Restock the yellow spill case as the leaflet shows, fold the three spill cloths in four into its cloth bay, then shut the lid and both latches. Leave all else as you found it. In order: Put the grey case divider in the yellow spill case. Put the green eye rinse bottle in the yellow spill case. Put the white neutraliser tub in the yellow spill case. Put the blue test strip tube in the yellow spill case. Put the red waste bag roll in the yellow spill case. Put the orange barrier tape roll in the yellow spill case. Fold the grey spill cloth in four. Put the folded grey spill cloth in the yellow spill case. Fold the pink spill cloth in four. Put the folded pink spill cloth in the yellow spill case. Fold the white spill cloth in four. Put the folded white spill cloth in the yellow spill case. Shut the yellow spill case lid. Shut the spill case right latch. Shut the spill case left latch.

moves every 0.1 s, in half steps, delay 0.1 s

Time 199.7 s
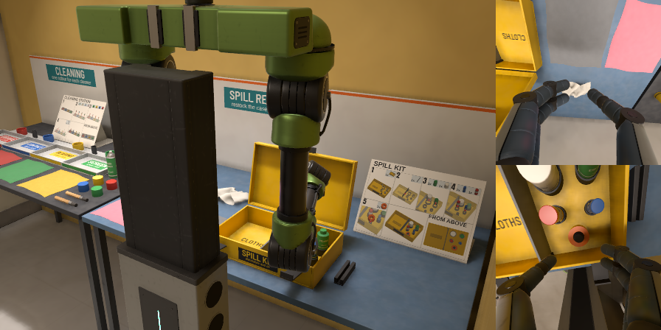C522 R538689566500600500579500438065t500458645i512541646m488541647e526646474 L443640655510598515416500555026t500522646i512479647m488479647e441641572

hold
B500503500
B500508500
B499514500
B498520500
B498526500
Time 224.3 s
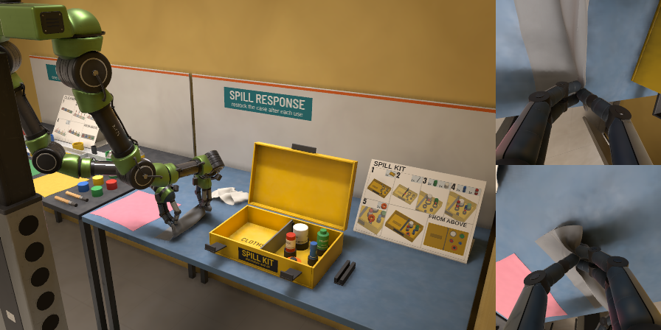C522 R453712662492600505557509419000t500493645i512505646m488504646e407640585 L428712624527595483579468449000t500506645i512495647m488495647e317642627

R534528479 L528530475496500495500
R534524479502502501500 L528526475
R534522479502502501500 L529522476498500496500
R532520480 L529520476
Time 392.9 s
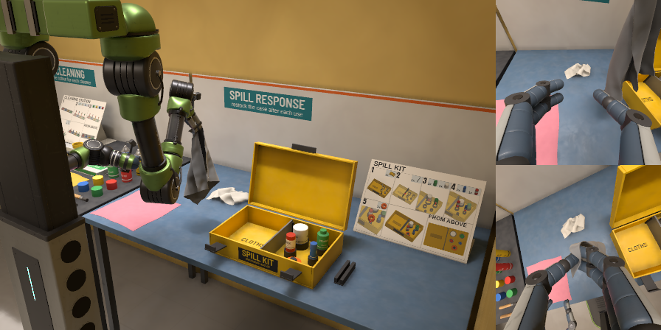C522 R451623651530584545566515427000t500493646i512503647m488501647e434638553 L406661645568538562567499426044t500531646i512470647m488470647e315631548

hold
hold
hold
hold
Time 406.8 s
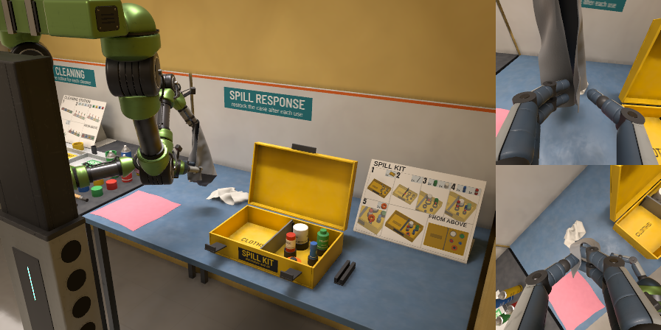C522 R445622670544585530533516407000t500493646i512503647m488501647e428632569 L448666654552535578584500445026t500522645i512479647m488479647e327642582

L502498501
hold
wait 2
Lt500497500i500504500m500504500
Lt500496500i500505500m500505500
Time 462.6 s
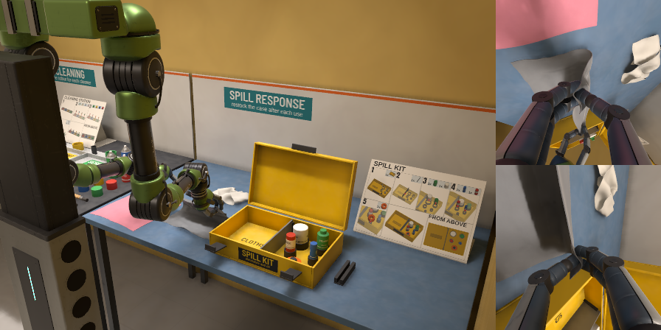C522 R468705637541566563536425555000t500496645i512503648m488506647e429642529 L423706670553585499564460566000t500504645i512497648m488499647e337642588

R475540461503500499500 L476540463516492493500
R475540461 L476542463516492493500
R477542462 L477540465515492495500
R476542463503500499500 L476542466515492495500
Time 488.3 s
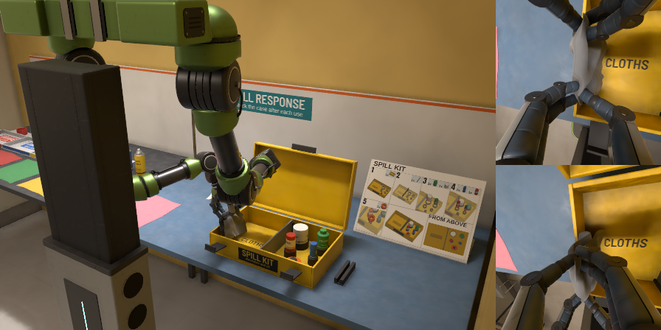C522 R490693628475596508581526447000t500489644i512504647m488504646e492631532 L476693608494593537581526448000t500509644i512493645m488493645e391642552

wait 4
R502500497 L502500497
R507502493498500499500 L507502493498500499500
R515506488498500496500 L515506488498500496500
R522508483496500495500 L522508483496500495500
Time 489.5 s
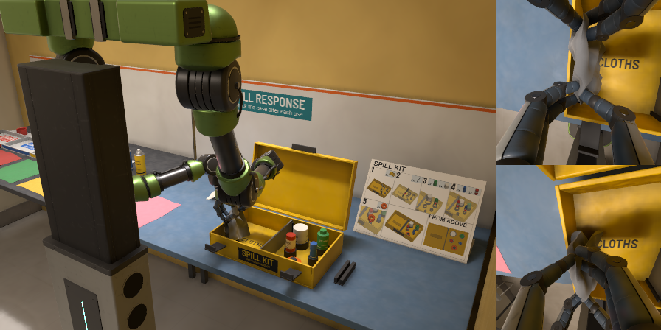C522 R495696624478597506582521447000t500489644i512504647m488504646e493631531 L482696604498594534582521447000t500509644i512493645m488493645e393642553

R539518472491500487500 L539518472492500486500
R539518472491500485500 L539518472491500485500
R539522472489500484500 L538520474489500484500
R536522473488500481500 L536522473488502481500
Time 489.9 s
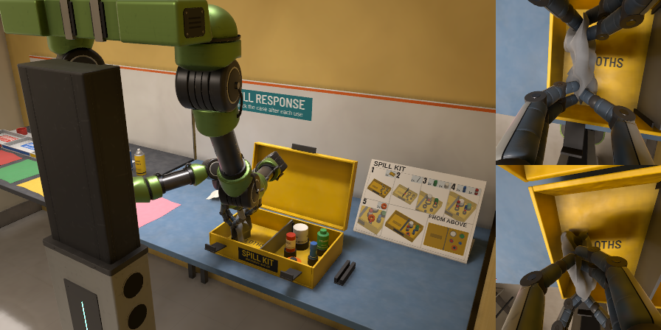C522 R501699620485599501583513446000t500489644i512504647m488504646e494632530 L488699600504595530583513446000t500509644i512493645m488493645e394642553

R535526475487500480500 L535526475487502480500
R531526477487500480500 L532528475487500480500
R522520483491500485500 L522520483491500485500
hold
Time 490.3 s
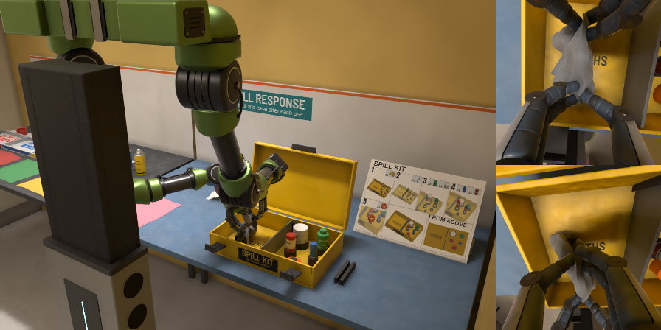C522 R507703616495600495584501445000t500489644i512504647m488504646e494632530 L494703596514596523584501445000t500509644i512493645m488494645e395642554

L503504495
hold
R499498497
hold
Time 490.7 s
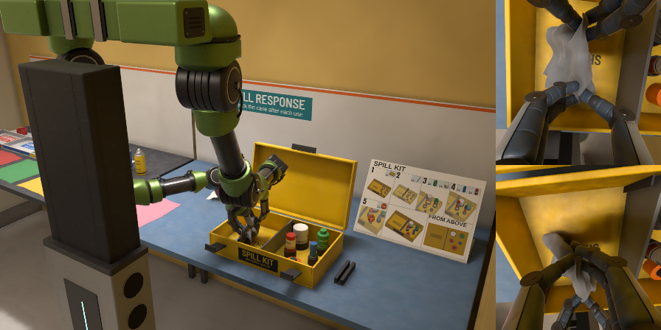C522 R508704616498600493584498445000t500489644i512504647m488504646e494632530 L495704596517596522584498445000t500509644i512493645m488494645e394642554

R499500497498500499500 L501500498498500499500
R507508493495500492500 L507508493495500492500
R515518488490500486500 L516518486491500485500
R522528483487500480500 L522528483487500480500
R526532481484500476500 L527534479484500476500
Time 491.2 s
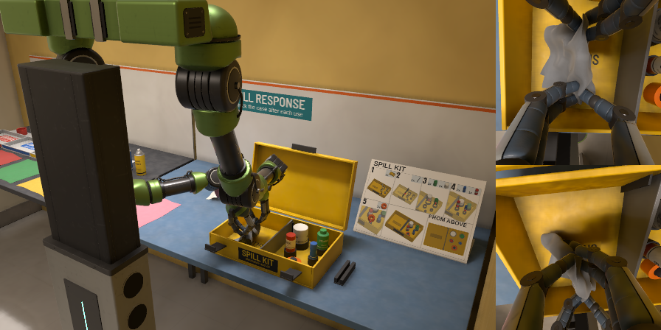C522 R510706615502599490584493446000t500489644i512504647m488504646e494631531 L497706595521596519584493446000t500509644i512493645m488494645e394642554

R529534480485500474500 L529536480484500476500
R529534480484500473500 L527536479484500473500
R529536480484500473500 L527536479482500472500
R527536479482500472500 L527536479482500472500
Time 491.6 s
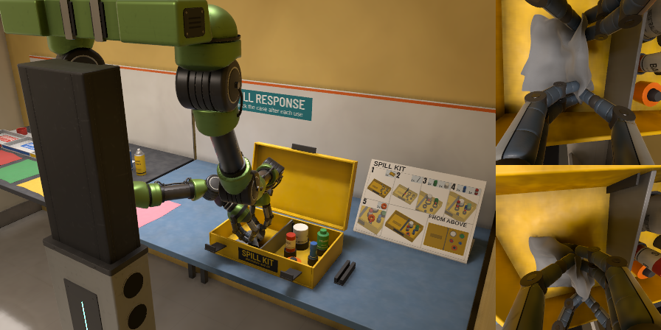C522 R515711612515597482582477447000t500489644i512504647m488504646e494630534 L502711592533594511582478447000t500509644i512493645m488494645e395642554

R524534480484500473500 L523536482484500473500
R522530483484500476500 L521532485484500476500
R517524487488500481500 L515524488488500481500
R511516490491500485500 L510516492491500485500
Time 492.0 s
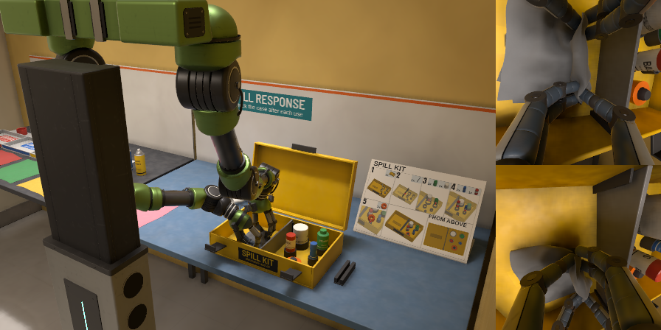C522 R519717609528592473577462450000t500489644i512504646m488504646e493628537 L506717589546589503577462449000t500509644i512493645m488494645e398641556

R506508494 L506510494
hold
hold
hold
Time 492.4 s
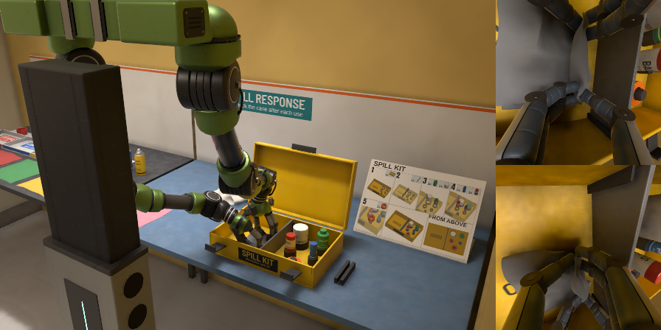C522 R520718608533590470575456451000t500489644i512504646m488504646e493627539 L507719588550587500575457451000t500509644i512493645m488494645e398641557

hold
Rt500518491i500485492m500485492 Lm500513494
Rt500512495i500492495m500492495 Lt500489495i500506497m500507497
Rt500500499i500504498m500505499 Lt500502499i500495500m500495500
Rt500492501i500513500m500513500 Lt500511501i500487501m500487501
Rt500490502i500514501m500514501 Lt500513502i500486502m500485501
Rt500490502i500512501m500513501 Lt500513502i500488502
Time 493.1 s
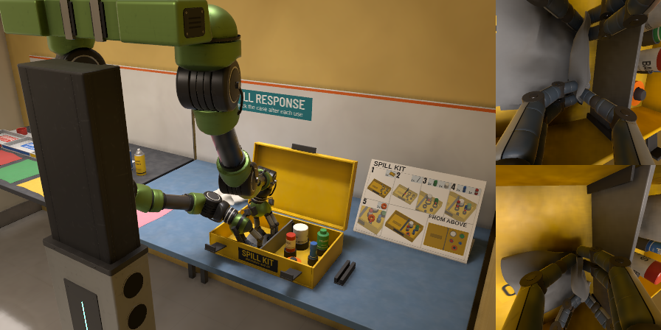C522 R521718608533590470575456451007t500486644i512511646m488511646e493627539 L507719588550587500575456451011t500515644i512486645m488487646e398641557

Rt500495501i500506500m500506500 Lt500505501i500495501m500494501
Rt500499500i500502500m500501500 Li500499500m500498500
Lt500499500m500499501
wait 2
R498496499i500499500 L498494499
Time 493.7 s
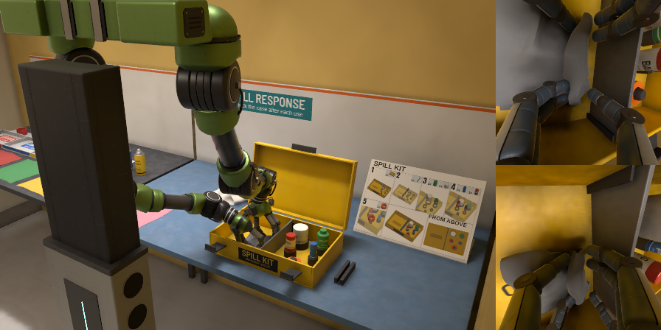C522 R521718608533590470575456451022t500480645i512519647m488519647e493627539 L507719588550587500575456451025t500522645i512479646m488480647e399641557

R497492501502500501500 L497490498
R494482501 L494482498502500501500m500498500
R493472503502500504500 L490472501502498504500m500499500
R492460505504500505500 L484462499504498505500
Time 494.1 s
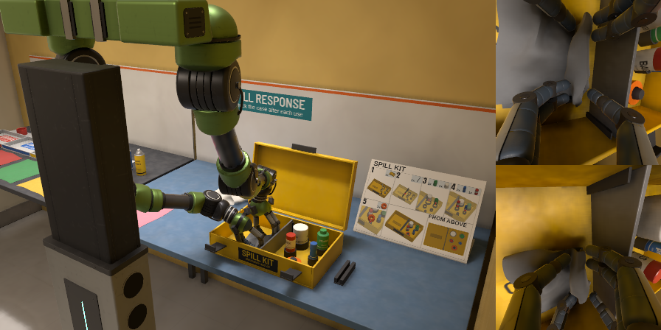C522 R520717608532590471576457451021t500480645i512518646m488518647e493628538 L507717588550587501576457451026t500522645i512479646m488479647e397641556

R490452508506502506500 L478452501503496507500
R490442508510506506500 L472442503504494509500m500501500
R489432507514508509500 L464432505503490511500
R490424508518510509500 L457424508503484514500
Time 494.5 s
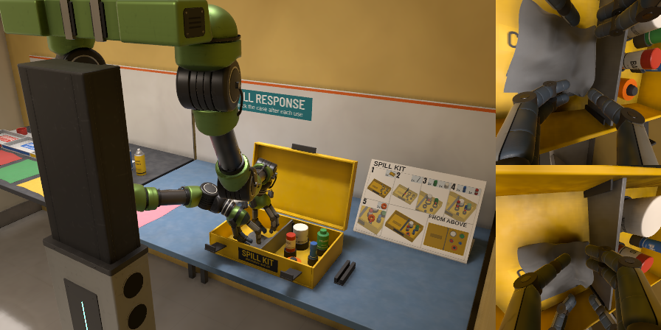C522 R519709610528592475576462447021t500480645i512518646m488518647e492630534 L503709589546589503579461452026t500522645i512479646m488479647e392642553

R490418508522512509500 L450420508504480517500
R493420503522514509500 L448420512502478515500
R498422496525518509500 L444424514502476515500
R507430485525522509500 L442432520499472513500
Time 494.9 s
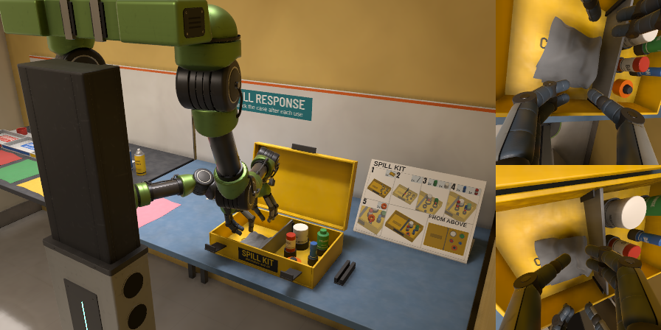C522 R517696611522596484574473438021t500480645i512518646m488518647e491634527 L495697591538592509586468460025t500522646i512479646m488480647e385642549

R514436474526526507500 L440440524497470512500
R522444462526528504500 L438448527495466511500
R528448456526530504500 L437454529495464508500
R528450452527530503500 L437456529495464508500
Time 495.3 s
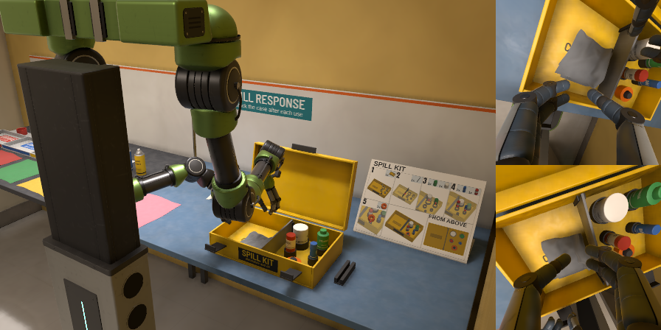C522 R520687607517598495564485425021t500480645i512518646m488518647e490638516 L485688595530595512593473476025t500522646i512479646m488480647e379642545

R529450450528530504500 L437460529495464508500
R527454453526530504500 L442462528494466506500
R524460458521526504500 L449466525494468506500
R519470467517520503500 L459474519497476505500
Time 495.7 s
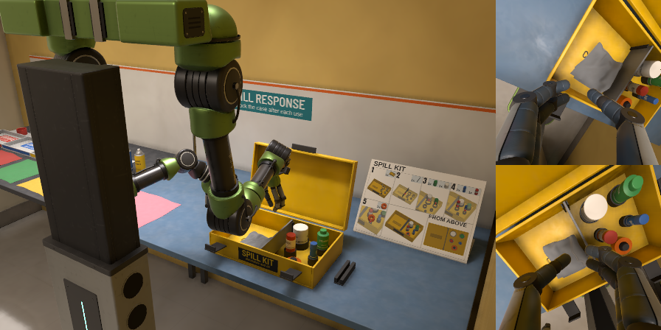C522 R525680600515599507552498415021t500480645i512518646m488518647e487640506 L476682599525596514597476495025t500522646i512479646m488480647e376641542

R513478475512514500500 L472480515498482503500
R507488485507508500500 L481490507
hold
hold
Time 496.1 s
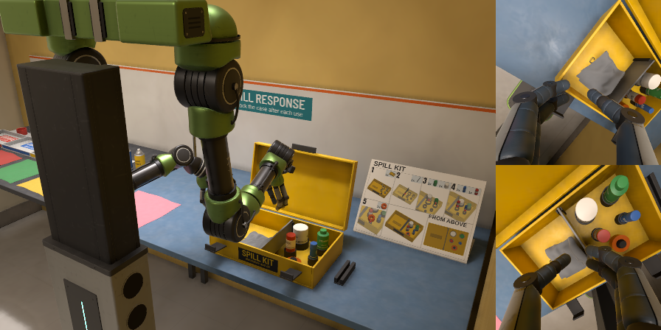C522 R526678597515598511547503412021t500480645i512518646m488518647e486641502 L472680601522596515597477503025t500522646i512479646m488480647e375641541

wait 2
B500501500
B500504500
R498498499 B500510500
B500518500
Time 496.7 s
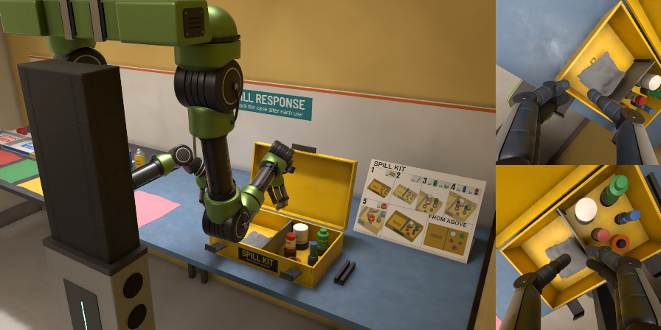C522 R526678598515598511546503411021t500480645i512518646m488518647e484641502 L472680602522596515597478503025t500522646i512479646m488480647e373641542

L494498501500500500500 B500526500
B499533501
B499540501
B499546501
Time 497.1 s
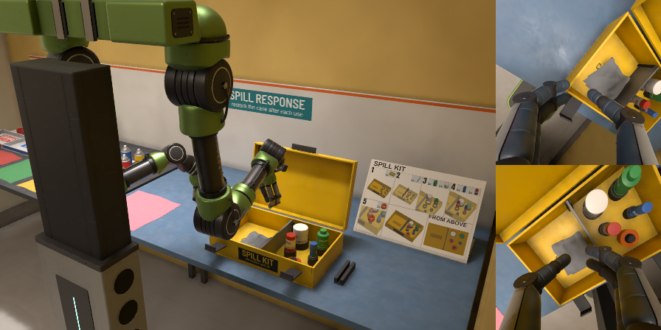C522 R516678604515598511547503412021t500480645i512518646m488518647e473641509 L462680608521596515597478503025t500522646i512479646m488480647e362641548

B500552500
B500557500
B499562501
B499565501
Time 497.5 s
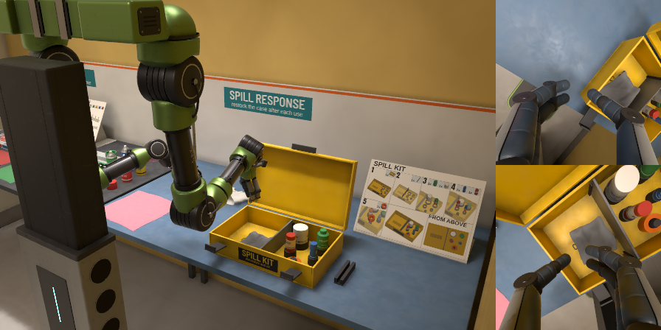C522 R497678616515598511547503412021t500480645i512518646m488518647e454641522 L443680620521596515597478503025t500522646i512479646m488480647e343641561

B499568501
B499571501
R498498499 B499572501
B499572501
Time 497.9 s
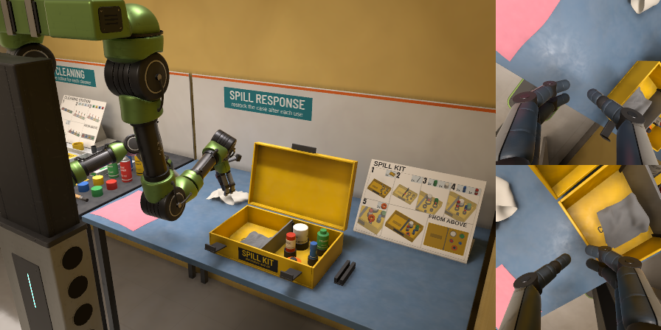C522 R473678631515598511547503412021t500480645i512518646m488518647e429641537 L418680635521596515597478503025t500522646i512479646m488480647e318641576

B499572501
B499572501
B500569500
B500566501
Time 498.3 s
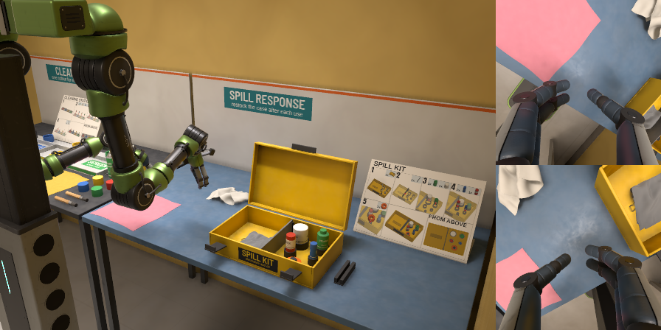C522 R447677647515598511547503412021t500480645i512518646m488518647e404641553 L393680651522596515597478504025t500522646i512479646m488480647e293641591

B499563501
B499559501
B499553500
B500548500
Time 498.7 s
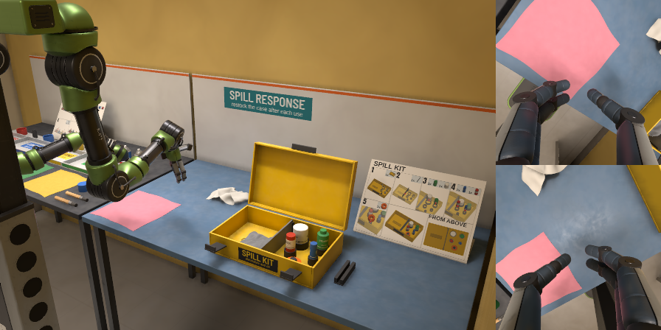C522 R425677661515598511547502412021t500480645i512518646m488518647e383641566 L371680665522596515597477504025t500522646i512479646m488480647e272641604

B499542501
B500535501
B500528500
B500521500
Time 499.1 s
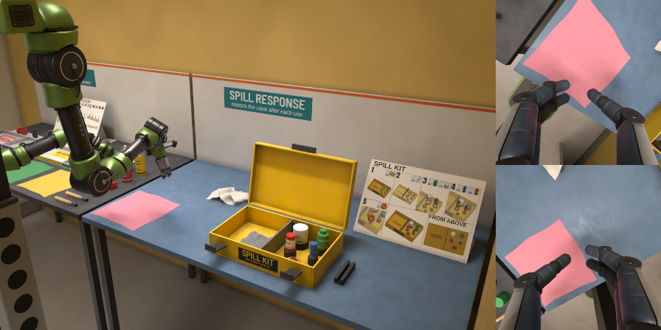C522 R410677670515598511547502412021t500480645i512518646m488518647e370641574 L356680674522596515597477504025t500522646i512479646m488480647e259641612

B499513500
hold
hold
hold
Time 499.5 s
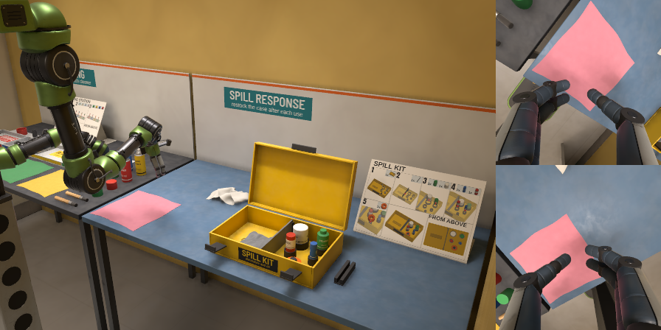C522 R406677673515598511547502412021t500480645i512518646m488518647e367641576 L352680676522596515597477504025t500522646i512479646m488480647e256641614

hold
hold
hold
hold
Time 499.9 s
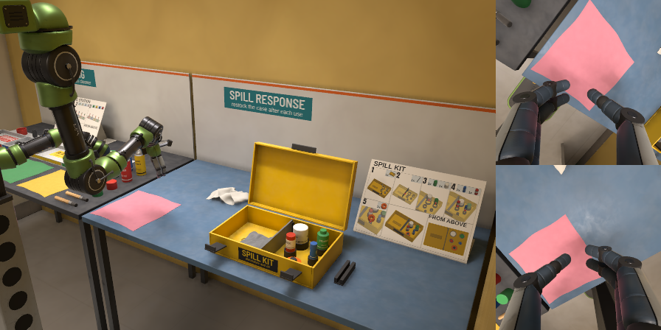C522 R407677672515598511547503412021t500480645i512518646m488518647e367641576 L353680675521596515597478504025t500522645i512479646m488480647e256641614

hold
hold
hold
R499504497500504500500t500491500i500509500m500509500 L501504503499498502500t500508500i500492500m500492500
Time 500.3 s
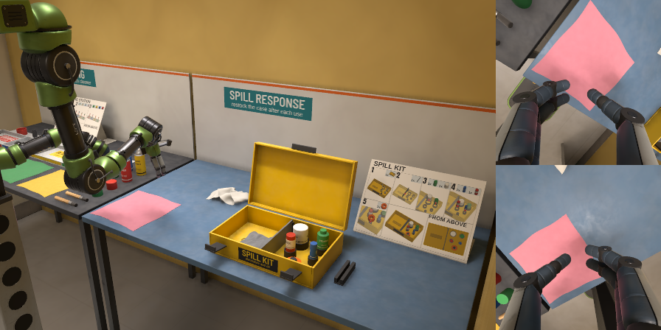C522 R407677672515598511547503412021t500480645i512518646m488518647e367641576 L353680675521596515597478504025t500522646i512479646m488480647e256641614

R495512497501508503500t500490500i500510500m500510500 L499510509499494502500
R492526495500514504500 L498524522495488504500
R487540494499522509500 L497536531494482506500i500497500
R485554490498530511500 L498548544490476508500
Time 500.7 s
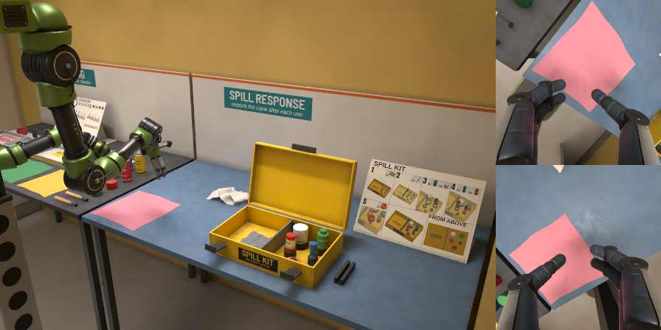C522 R406680672514598510543503410039t500471645i512527647m488527647e367641575 L353682677520597515597479508040t500529646i512472647m488473647e258641615

R483564489497536512500 L499556551489472510500
R481570488499538513500 L498560556488470511500
R480572490499540513500 L498564560489468514500
R479574489499540513500 L499566558489468514500
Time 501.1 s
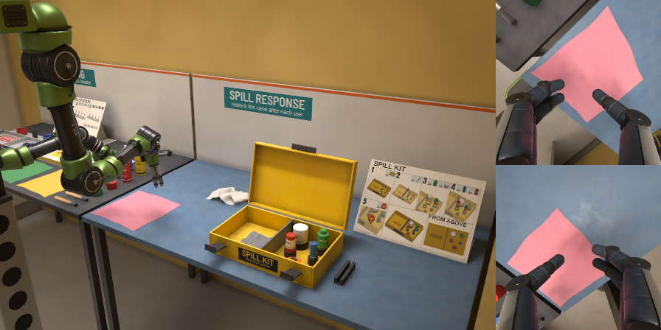C522 R404690671509599507526504403041t500470645i512528646m488528647e365642572 L352691685513599511596485523041t500530646i512472647m488472647e264642620

R479576489497540512500 L499570558488468511500
R480582490496540510500 L498576556489468510500
R482586491496538510500 L497582553489470510500
R484590492496534507500 L497586546490472508500
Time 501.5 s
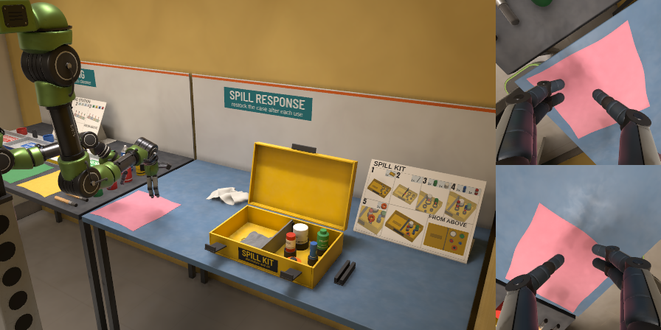C522 R401702669503600503504503400041t500470645i512528647m488528647e364642571 L352702694505600505592494540041t500530646i512472647m488472647e271642626

R486588491496530507500 L497586538491476506500
R490578494496522502500 L497578527494482506500
R492568495496516502500 L498568518496488502500
R495554497 L499554509
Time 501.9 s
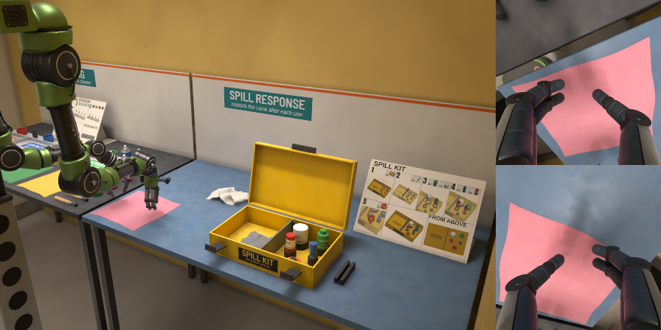C522 R399715668500600500488500401041t500470645i512528646m488528647e364642572 L352715700500600501586499551041t500530646i512472647m488472647e277641632

R497544498500504500500 L498544503
R498532499 L497532501
R498524499 L498524499
R498516499 L498516499
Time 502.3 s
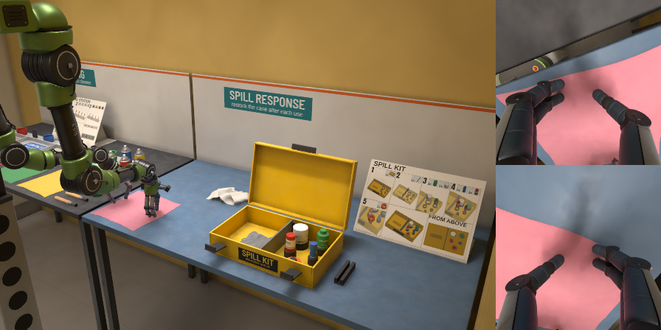C522 R399722668500600500486500401041t500470645i512528646m488528647e365642574 L352722701500600500585500553041t500530646i512472647m488472647e278641634

R499510497 L499510497
hold
L499504497
hold
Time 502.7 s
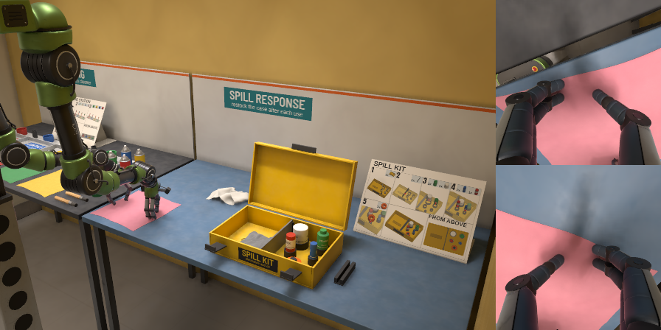C522 R399724668500600500486500401041t500470645i512528646m488528646e365641574 L352724701500600500585500553041t500530646i512472646m488472647e279641634

R500504500
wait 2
R499504497t500504500i500497500m500496500 Lt500496500i500504500m500504500
Ri500496500 Lt500495500m500505500
Rt500504500m500495500 Lt500495500i500505500
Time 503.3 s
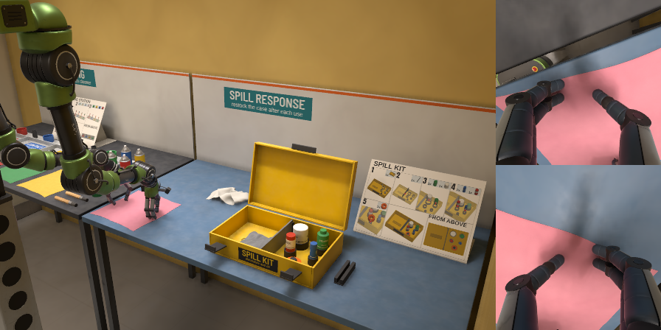C522 R399724668500600500486500401039t500472645i512528646m488528646e365641575 L352724701500600500585500553039t500528645i512473646m488473646e279641634

Rt500504500i500496500m500496500 Lt500495500i500504500m500505500
Rt500504500i500496500m500496500 Lt500495500i500504500m500504500
Rt500504500i500496500m500496500 Lt500495500i500504500m500504500
Rt500504500i500496500m500496500 L497504498t500495500i500504500m500504500
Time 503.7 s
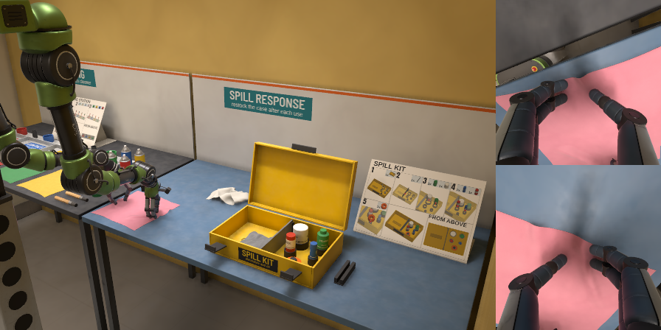C522 R399724668500600500486500401031t500475645i512523646m488523646e365641575 L352724701500600500585499553029t500524646i512477646m488478646e279641634

Rt500504500i500496500m500496500 Lt500495500i500504500m500504500
Rt500504500m500496500 Lt500495500i500504501m500504501
Rt500505500i500497500m500496500 Lt500495500i500504501m500504501
Ri500497500m500496500 Lt500494500i500504500m500505500
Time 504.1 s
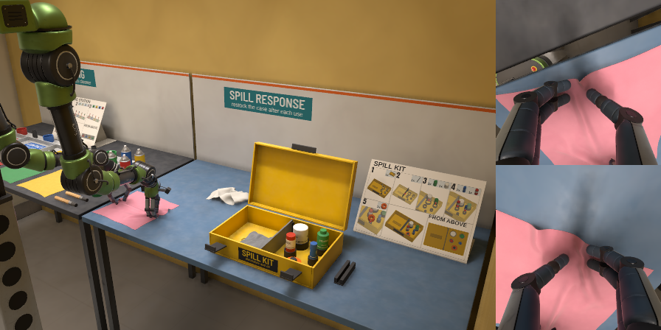C522 R399724668500600501486501401024t500478645i512519646m488519646e365641574 L352724701501600501585499553020t500519646i512482646m488482647e279641634

Rt500505500i500497500m500496500 Lt500494500i500505500m500505500
Rt500505500i500497501m500496501 Lt500494500i500505500m500505500
Ri500497501m500496501 Lt500493499i500505500m500505500
Rt500505500i500496500m500496500 Lt500493499i500505500m500505500
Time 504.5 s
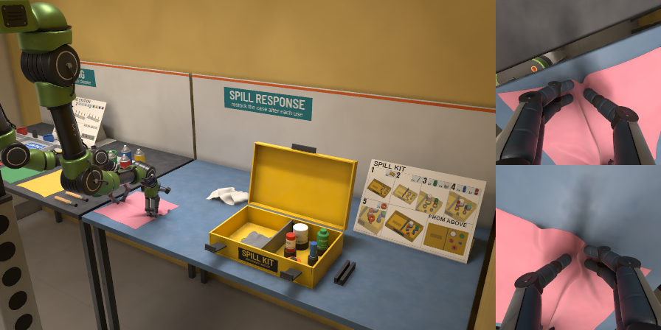C522 R399724668500600501486501401016t500482646i512516646m488515647e365641574 L352724701501600501585499553011t500515646i512487647m488487647e279641634

Rt500505500i500495500m500495500 Lt500493499i500505500m500505500
Rt500505500i500496500m500495500 Lt500494499i500505500m500505500
Rt500505500i500496500m500495500 Lt500494499i500505500m500505500
Rt500501500i500496500m500495500 Lt500494499i500505500m500505500
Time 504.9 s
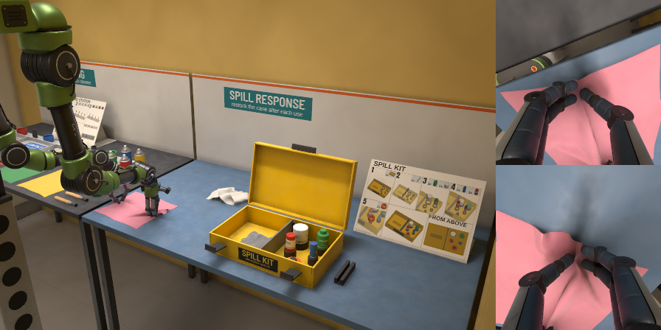C522 R399724668500600501486501401007t500486646i512511646m488509647e365641574 L352724701501600500585499553000t500510646i512492647m488492647e279641634

Ri500496500m500495500 Lt500499500i500505500m500505500
Ri500496501m500495500 Li500505500m500506500
Ri500496500m500495500 Lt500498499i500503500m500504500
Ri500495500m500495500 Lt500489495i500506497m500507497
